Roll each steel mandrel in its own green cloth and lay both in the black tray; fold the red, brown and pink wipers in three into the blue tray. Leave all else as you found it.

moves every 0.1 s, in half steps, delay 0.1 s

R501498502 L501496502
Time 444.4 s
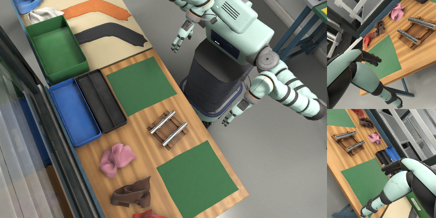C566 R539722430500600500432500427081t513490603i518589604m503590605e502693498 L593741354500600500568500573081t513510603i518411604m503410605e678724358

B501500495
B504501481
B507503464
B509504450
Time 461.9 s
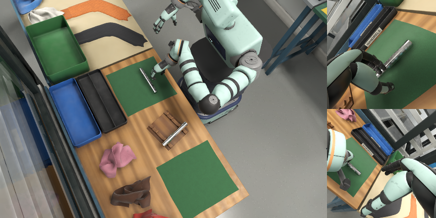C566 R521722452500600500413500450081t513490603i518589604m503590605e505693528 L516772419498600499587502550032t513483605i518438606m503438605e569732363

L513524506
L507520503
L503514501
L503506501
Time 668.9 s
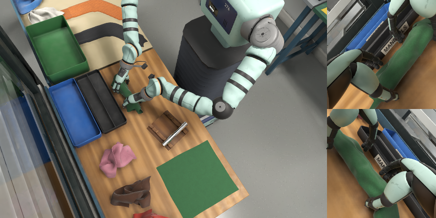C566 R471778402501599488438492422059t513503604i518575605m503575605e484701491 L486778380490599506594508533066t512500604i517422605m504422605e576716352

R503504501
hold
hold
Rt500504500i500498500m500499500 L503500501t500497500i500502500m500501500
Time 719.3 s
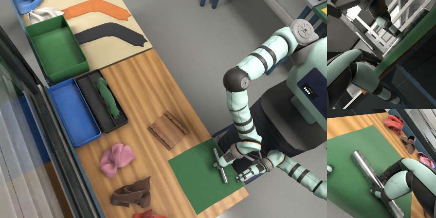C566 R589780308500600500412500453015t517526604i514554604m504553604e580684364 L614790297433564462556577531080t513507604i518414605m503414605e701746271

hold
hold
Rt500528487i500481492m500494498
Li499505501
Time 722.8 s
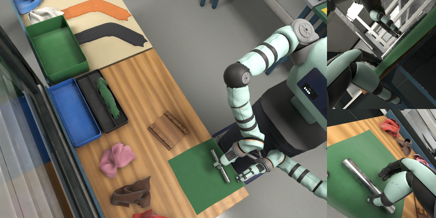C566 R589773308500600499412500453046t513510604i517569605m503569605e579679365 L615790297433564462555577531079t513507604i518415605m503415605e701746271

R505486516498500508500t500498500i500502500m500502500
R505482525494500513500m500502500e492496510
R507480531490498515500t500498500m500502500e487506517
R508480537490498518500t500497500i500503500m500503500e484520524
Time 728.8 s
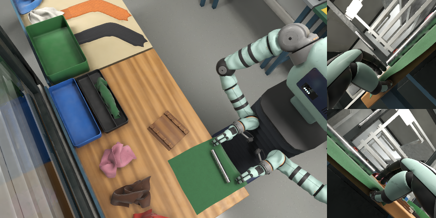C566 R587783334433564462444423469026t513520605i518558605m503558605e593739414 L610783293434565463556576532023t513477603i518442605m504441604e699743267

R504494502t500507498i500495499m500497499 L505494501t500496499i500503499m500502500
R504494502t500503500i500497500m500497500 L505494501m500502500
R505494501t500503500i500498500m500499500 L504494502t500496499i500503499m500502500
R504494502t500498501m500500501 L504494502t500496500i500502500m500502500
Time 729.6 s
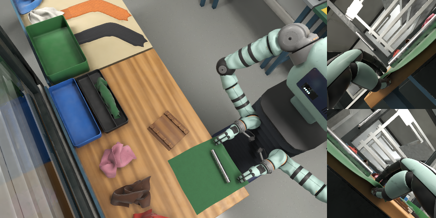C566 R588781335433564462444423469011t513527604i518551605m503552605e593739415 L612782294434565463556576532015t513472604i518445605m504445605e701743267

R501494502t500505498i500497499m500499499 L501494502t500496500i500504500m500505500
R501494502t501512496i500492497m500496498 L501494502t500496500i500505500m500505500
Rt502517494i499489496m500494498 Lt500495500i500506500m500505500
Lt500496500i500505500m500505500
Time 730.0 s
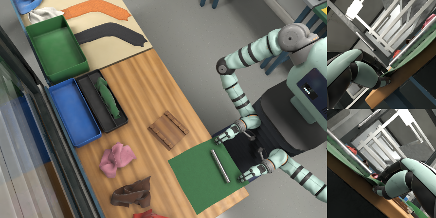C566 R589781335433564462444423469001t513534603i518546604m503549604e593739415 L612781294434565463556576532006t513469605i518450605m504451605e701743266

Lt500498500i500506500m500505500
Rt502512495i500490496m500498499 Lt500501500i500506500m500505500
Li500506499m500505500
Lt500497499m500502499
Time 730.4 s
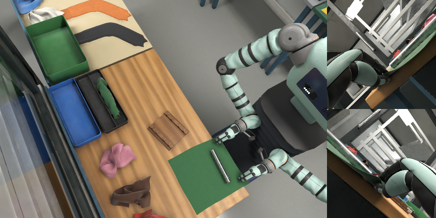C566 R589781335433564462444423469000t513537602i517545604m503545603e593739415 L612781294434565463556576532000t513467605i518455606m504457606e701743266

Rm501498499 Lt501489497i499506498m500502498
R503496501 Lt501487496i499506497m500502498
Lt501490497i499505498
Li500506498
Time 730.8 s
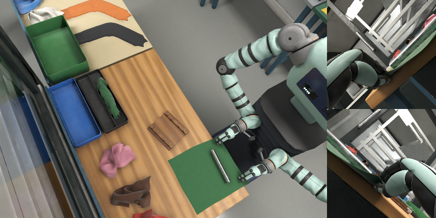C566 R589780335433564462444423469000t513537602i518545604m504544603e593739415 L612781294434565463556576532000t513467605i517457606m504459605e701743266

hold
hold
hold
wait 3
R501496502502500499500 L501494502501500497500
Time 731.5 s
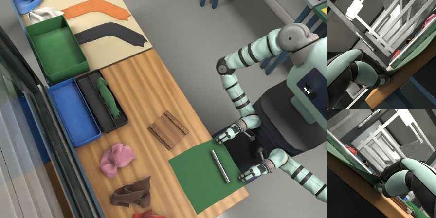C566 R589780335433564462444423469000t513537602i518545604m504544603e593739415 L612781294434565463556576532000t513467605i518458606m504459605e701743266

R500494500504500495500 L500488500503500493500
R498490501506500490500 L497484499505500492500
R498488501507500489500 L496480498506502490500t501490497i499507498
R497486499508500486500 L493476497508502486500t501489496m500503499e492484479
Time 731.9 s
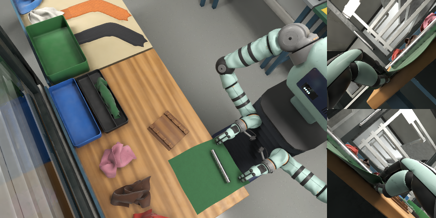C566 R589780335436568464441426467000t513537602i518545604m504544603e592738416 L612780294436568464559573533000t513466605i518458606m504459605e701742265

R496482498510500482500t501512495 L492474495511500484500t501488496i499508497e489484481
R493482497512500481500 L490474494510498482500t501487495i498509496
R490482494512500481500e477478497 L488474495509500480500t501486495i498510496m500504498
R488482495511500479500m500497499e475476496 L487474494511500479500t502485495
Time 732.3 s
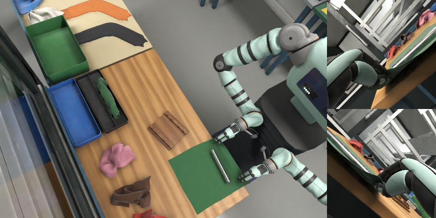C566 R588777335445578469432437462000t513537602i518545604m504545603e588735417 L610775293445578469568563538000t512465605i518458606m503459605e699739261

R487482494511500479500e477476497 L485476490513500478500t502484494i499511495
R489484493511500479500e481478495 L482480490513500478500t502483493i499513494m501505497
R489486493511500479500i498490496e481478495 L483484491511500479500t503482492i498514494m501506497
R487488494513500478500e481478495 L483484491511500479500
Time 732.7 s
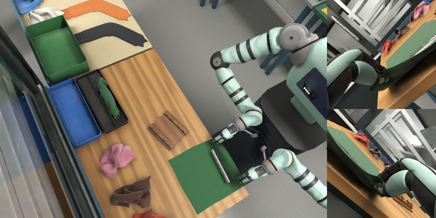C566 R585774333458588476424452457000t513538602i518545604m504544603e583729416 L607771291458588477577547543000t511464604i517457606m503459605e696736258

R487488494513500478500e482478492 L482486490511500479500t504481491i500516493
R487490494511500479500i500489496e482476492 L481488488511500479500
R484492493511500479500e483476491 L480490486513500478500t503481491m501507496
R486494492513500478500t502512495e482476490 L478492487513500478500t504481492
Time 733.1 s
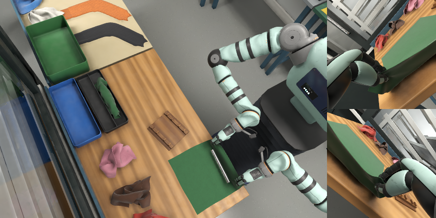C566 R583773332473595485417469453000t513538602i517545605m504544603e579725415 L603769289473595485583531546000t511463604i518457606m503459605e690734256

R486494492513500478500m500497499e484476489 L479494489511500479500
R485496495512500481500e484476489 L481498488511500479500
R487498494512500481500t502513494e486476488 L481500488511500479500
R487502494511500479500i498489495m500496498e487478487 L479504489511500479500t504481492
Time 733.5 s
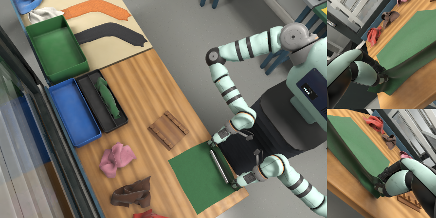C566 R580773330488599494414487451000t513537603i518545605m504544604e576719413 L598769287489599494587513548000t511463604i517457606m504459606e683730255

R487502494513500478500 L479506489513500478500
R488504495513500478500 L482508490513500478500
R490504494512500477500t502513494 L484510489513500478500
R491506496512500477500 L487514489513500478500
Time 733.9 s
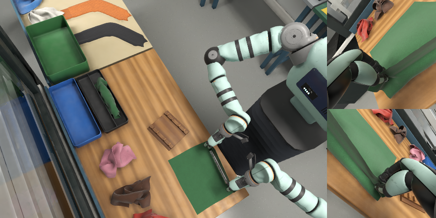C566 R577774329504600503413505451000t512538602i516545605m504544604e573715410 L594771285505600503587494548000t511463604i517457606m504459606e676727255

R492508498511500479500 L490518492511500479500
R495506499510500485500 L494518494507500484500
R498506501507500491500 L497514495504498491500
R501504502504500495500 L501512497503498493500
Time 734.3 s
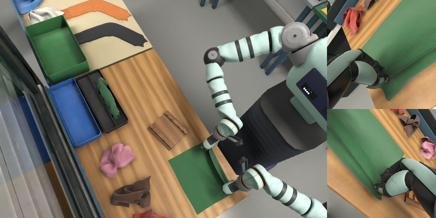C566 R576776328520597511415523452000t512538602i516545605m504544604e572713407 L592775283520597512585477547000t511463604i517457606m504458606e671725256

R501502502 L502508499
L502504499
R502500503500500500500
hold
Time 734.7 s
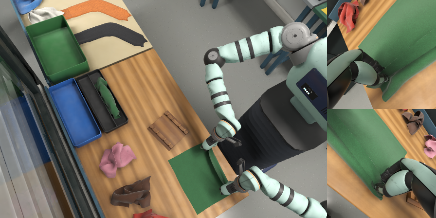C566 R576777328522597513416526452000t512538602i516545605m504544604e572713406 L592777283523596514584474547000t511463604i517457606m504458606e670726257

hold
R499500503 Lm500508496
R498500501t502508497i501492497m500499500 L501500497t503486494i499512495m500506497
R496500500t501497500i501500499m500504501 L497500495t502499499i500500499m499497499
R492500498t500492502i501504500m500505501 L494498494t502502500i501499499m499498499
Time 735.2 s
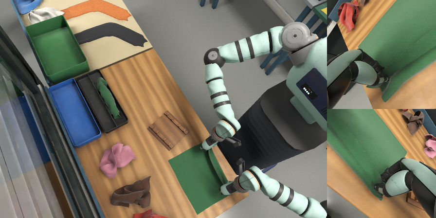C566 R576777328523597512416526452000t512538603i517545605m504544604e572713406 L591777283523596513584474547000t511463604i516457606m504458606e670726257

R490498494t500486502i500510500m500511501 L490498492t502508500i502492500m500492499
R487498494t500491502i500506501m500504501 L488498491t502505500i501497499m500497499
R484500493t500491500i500507500m500507500 L485500490t501509500i501493500m500493500
R483500491t500498500i500502500m500502500 L483500491t500504500i500497500m500497500
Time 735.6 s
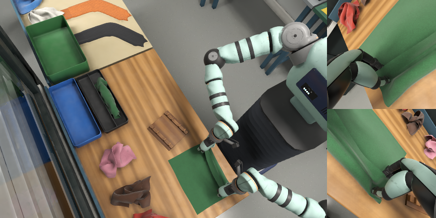C566 R573777327522597513416526452013t513527605i518553605m504553605e572713405 L589777281523596513584474547004t513469604i518452605m503452605e668725257

R482498490t500494500i500506500m500507500 L480498491t500507500i500493500m500493500
R481496488t500498500i500502500m500502500 L480496491t500503500i500497500m500497500
R482492490t500493500i500506500m500506500 L482492490t500507500i500493500m500492500
R483486491t500498500i500502500m500502500 L485486490t500503500i500497500m500497500
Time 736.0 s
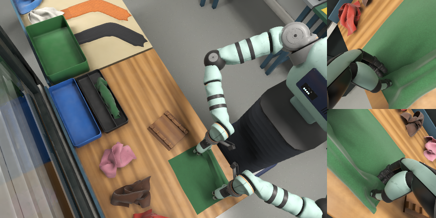C566 R569777324523597513416526452024t512521605i518557605m504558605e572712403 L585778279523596513584474547017t513475604i518446605m503446605e665724259

R489478493497500507500t500493500i500506500m500506500 L490478494497500507500t500507500i500493500m500493500
R495470496494500510500t500498500i500502500m500502500 L493470497493502511500t500503500i500498500m500498500
R500464500490500515500t500494500i500506500m500506500 L500464500490500515500t500507500i500493500m500493500
R504460502490500518500t500498500i500502500m500502500 L504460502490500518500t500503500i500498500m500497500
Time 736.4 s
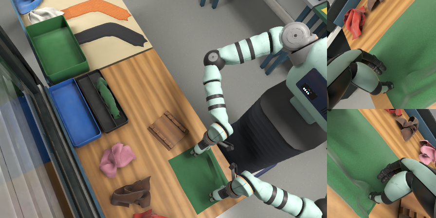C566 R565773322519598511415522452034t512516605i518562605m504563605e571711403 L581774277519598511585478547029t513481604i518440605m503440605e664723258

R509460507489500521500t500493500i500506500m500506500 L509460507489500521500t500507500i500493500m500493500
R511464507490500518500i500505500 L513464506491500520500t500507500i500493500m500494500
R509478504493500511500 L509478504494500510500i500494500e511496491
R504492502 Le500494496
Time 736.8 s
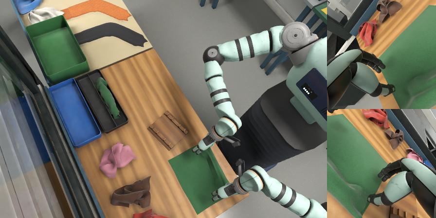C566 R566765323505600503413506451045t512511605i518568605m503568605e570709407 L582766278504600503587495549042t513488604i518433605m503433605e669723255

hold
L501498502500500500500
hold
Lt513493501i500491500m500496501
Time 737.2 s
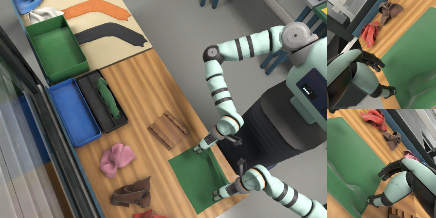C566 R566765323503600501413503451048t512509605i518570605m503569605e570709407 L582765278503600502587496549048t512491604i518430605m503431605e669722254

Lt536475495i501476495m500483501
Lt545455481i503464487m500463496
Lt531442466i504460477m501451484
Lt499444463i503476484m501460480
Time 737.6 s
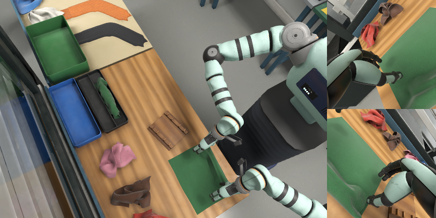C566 R566765323503600501413503451048t512509605i518570605m503569605e570709407 L583765278503600502587496549048t548470600i519407601m503412606e669722254

Lt488464475
Lt487483489i501495495m500492492
Lt494494495
Ri500501500m500501500 Lt495497499
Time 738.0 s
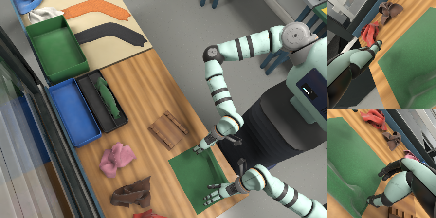C566 R566765323503600501413503451048t512509605i518570605m503569605e570709407 L583765278503600502587496549026t551416564i522382584m504372587e669722254

R500494500501496502500 L505494504499500503500
R499492498501490502500t501498500i500502500m500502500e496488500 L510494508499500505500
R496490498498484501500m500502500e493484504 L513494513501498509500
R493488497497480502500t500498500i500502500m500503500 L516492519500498512500t501500500
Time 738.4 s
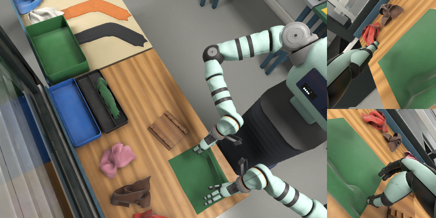C566 R566764323502600502415503448050t512508605i518571605m503570605e570708407 L583765278501600502587498549025t547413563i523380582m504371586e670723254

R492486495498474504500t500497500i500503500m500503500 L519492524499498514500
R491484493499470503500 L521494527500496516500t500500499
R492488495498470501500t500496500i500503500m500503500 L519496528501496518500t498499500
R494492494498470501500 L517498529501498518500t497499500
